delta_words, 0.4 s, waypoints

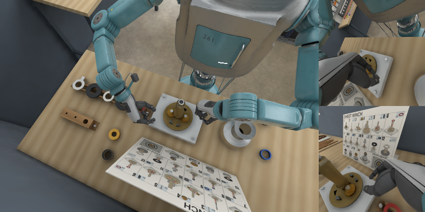R -51 627 204, 71 69 10, -8 21 -97, 13, tips 15 27 124, 16 67 125, 6 44 74. L 157 625 180, 3 96 -29, 65 -24 -72, 5, tips 15 -32 125, 15 -62 125, 6 -44 71. Base. Camera 725, -3 93 36, 100 4 0

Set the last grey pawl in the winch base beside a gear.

R right 0 open 1t500501500i500500500m500500500 L left 62 down 11 away 62 cw 3 close 5t500497499i500502499m500500500 B500500500
